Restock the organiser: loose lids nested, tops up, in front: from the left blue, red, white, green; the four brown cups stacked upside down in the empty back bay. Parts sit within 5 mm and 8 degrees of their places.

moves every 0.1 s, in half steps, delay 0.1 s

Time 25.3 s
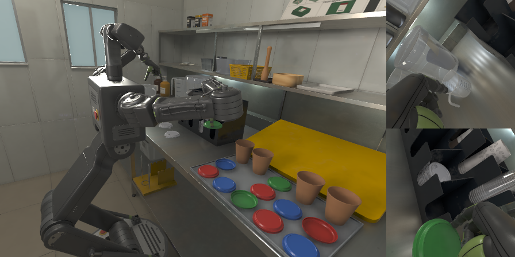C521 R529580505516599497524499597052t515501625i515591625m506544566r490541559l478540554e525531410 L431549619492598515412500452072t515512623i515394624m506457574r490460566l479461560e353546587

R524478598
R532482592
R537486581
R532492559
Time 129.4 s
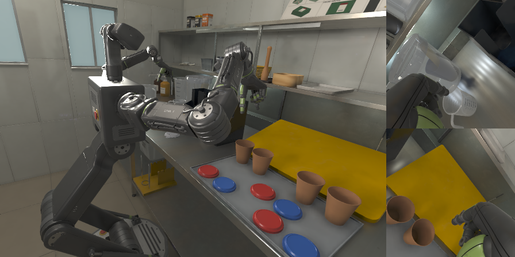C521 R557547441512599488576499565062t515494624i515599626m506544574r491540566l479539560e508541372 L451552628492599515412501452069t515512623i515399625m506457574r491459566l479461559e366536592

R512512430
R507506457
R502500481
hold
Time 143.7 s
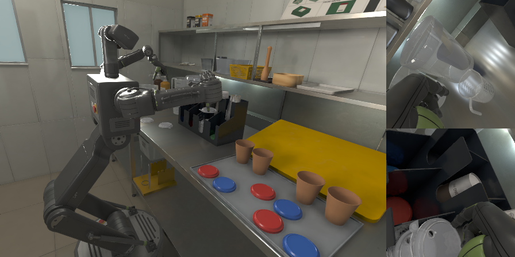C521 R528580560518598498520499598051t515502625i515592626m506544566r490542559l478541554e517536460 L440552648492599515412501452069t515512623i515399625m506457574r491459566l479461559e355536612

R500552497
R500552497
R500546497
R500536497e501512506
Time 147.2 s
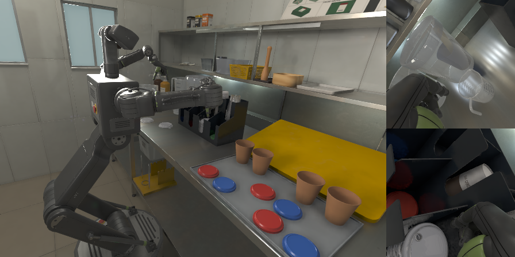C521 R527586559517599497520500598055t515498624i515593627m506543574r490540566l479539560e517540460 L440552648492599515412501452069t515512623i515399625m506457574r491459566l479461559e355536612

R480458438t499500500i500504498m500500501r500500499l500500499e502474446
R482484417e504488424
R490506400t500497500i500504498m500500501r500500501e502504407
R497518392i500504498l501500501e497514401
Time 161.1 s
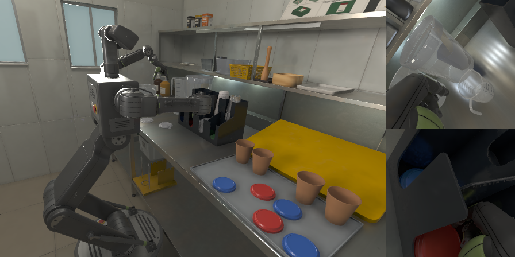C521 R512617582517599496524499597051t515501624i515591625m506544566r490541559l478540554e509557485 L440552648492599515412501452069t515512623i515399625m506457574r491459566l479461559e355536612

Rt500499500i500501500
Rt500497500i500502500
Rt500495500i500504500
Rt500494500i500507500m500500503r500500502l500500502
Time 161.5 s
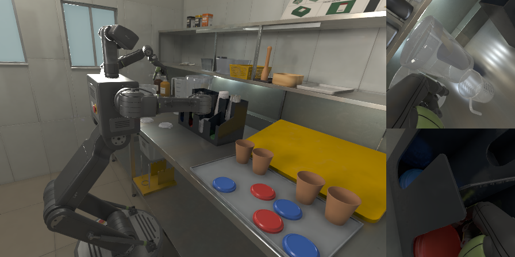C521 R512617583517599496524499597055t515499624i515593625m506544566r490541559l478540554e510556485 L440552648492599515412501452069t515512623i515399625m506457574r491459566l479461559e355536612

Rm500500505r500498503
Rt500496500i500505500m500500506r500498503
R500498497r500499503l500500502
Rm500500503
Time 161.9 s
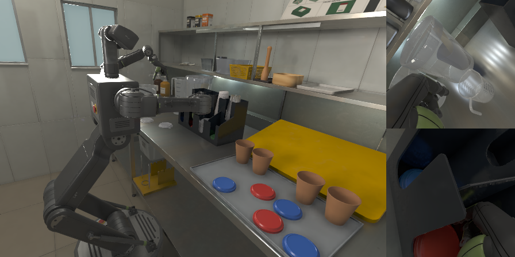C521 R512617582517599496524499597064t514493624i515601625m506544571r490540562l478540555e510556485 L440552648492599515412501452069t515512623i515399625m506457574r491459566l479461559e355536612

Rr500500502
Rr500501502l501499503
hold
hold
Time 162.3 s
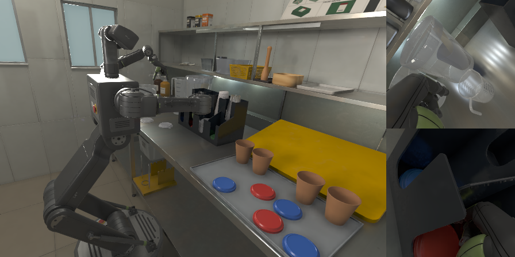C521 R512617582517599496524499597066t514492624i515602625m506544574r490540566l479539559e510556485 L440552648492599515412501452069t515512623i515399625m506457574r491459566l479461559e355536612

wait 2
R500488497t500505500i500494500
R500474497500498500500
R498450496t500504500i500495500e502468501
R498426496t500502500i500497500
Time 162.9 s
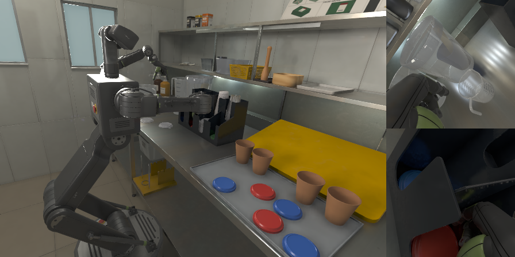C521 R512615583517599496523499597059t515496625i515596625m506544574r490540566l479539560e510555484 L440552648492599515412501452069t515512623i515399625m506457574r491459566l479461559e355536612

R500402497t500506501i500493501m500500498r500500498l500500498
R500390497501500498500t500502500i500500501m500500501r500500501l500499500
R497388495i500502500m500500501r500500501l500500501
R493394487500502500500m500500501l500500501e495442493
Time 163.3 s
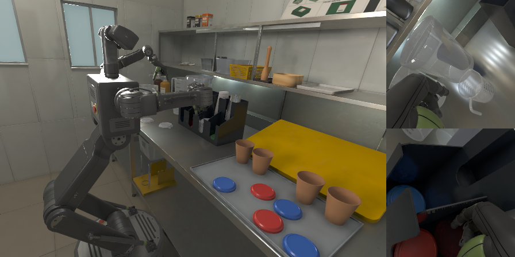C521 R512596583517598497523499597052t515500625i515592626m506544573r490540565l479539559e510545483 L440552648492599515412501452069t515512623i515399625m506457574r491459566l479461559e355536612

R486412466500506500500t500499500
R485434442500512500500
R495456417500522500500
R512470399500530500500
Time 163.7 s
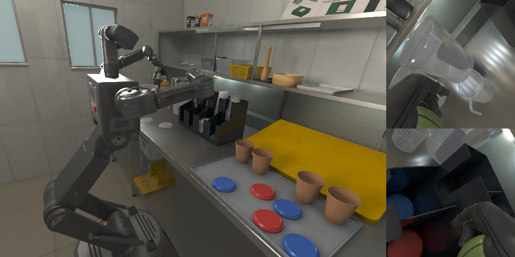C521 R509577576517598496527499596055t515499625i515595625m506544574r490540566l479539560e511534478 L440552648492599515412501452069t515512623i515399625m506457574r491459566l479461559e355536612

R522480389500534500500e520478421
R524484386499534502500e515478417
R524488386499536502500e511484419
R523492385499536502500e507488418
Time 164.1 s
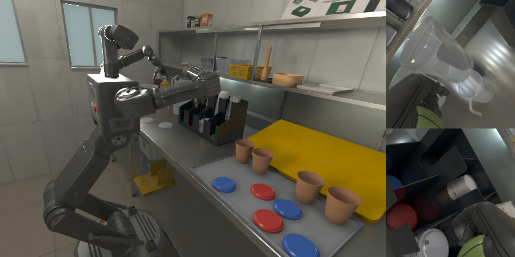C521 R513572554516598493549498587055t515499625i515595625m506544574r490540566l479539560e515529461 L440552648492599515412501452069t515512623i515399625m506457574r491459566l479461559e355536612

R524496386498536499500
R524498386498536499500
R524502386499536502500
R524506386499536502500
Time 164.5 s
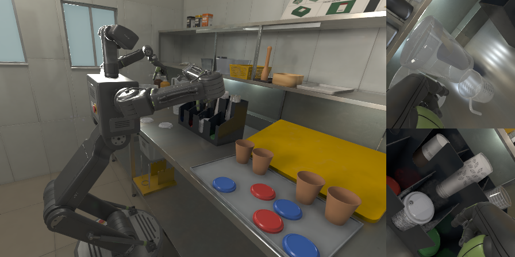C521 R518571527513598489572498569055t515499625i515595625m506544574r490540566l479539560e515529438 L440552648492599515412501452069t515512623i515399625m506457574r491459566l479461559e355536612

R524512386498534499500
R523514388498534499500e483514415
R523518391500536500500e479516417
R523522391499536502500
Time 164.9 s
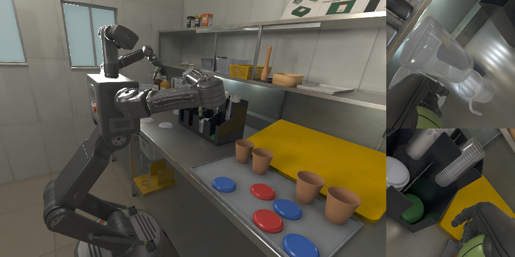C521 R523574503510599486587498549055t515499625i515595625m506544574r490540566l479539560e512532419 L440552648492599515412501452069t515512623i515399625m506457574r491459566l479461559e355536612

R522528389499536502500
R522532389500536500500
R522534392500534500500
R521536397498534499500
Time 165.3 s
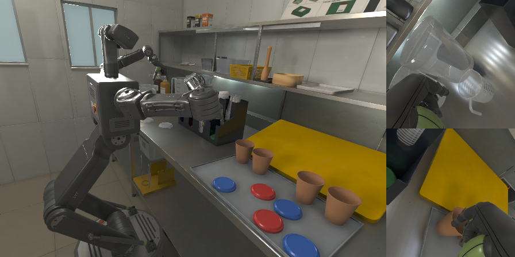C521 R528580480505599484597499524055t515499625i515595625m506544574r490540566l479539560e504541402 L440552648492599515412501452069t515512623i515399625m506457574r491459566l479461559e355536612

R521540397497534500500
R522544399500534500500
R520548401500536500500
R519550403500534500500
